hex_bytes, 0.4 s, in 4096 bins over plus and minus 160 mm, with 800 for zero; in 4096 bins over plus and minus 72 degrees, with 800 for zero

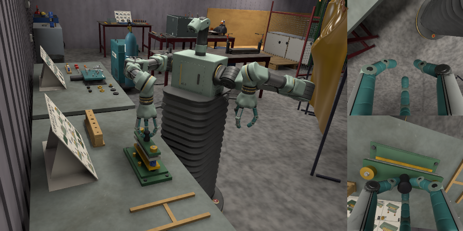R -81 586 1085, 4 100 0, 15 -1 -99, 23, tips 0 -21 146, 16 10 146, -16 10 146. L 348 524 1121, 0 100 -1, -35 0 94, 44, tips 0 30 147, 26 -15 146, -26 -15 147. Base. Camera 753, 3 41 91, 100 -7 0

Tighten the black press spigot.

7F97F17EB82480C499C998007168578F488E8737178B88798028047FE800800800B09800800800800800800800800800800800800
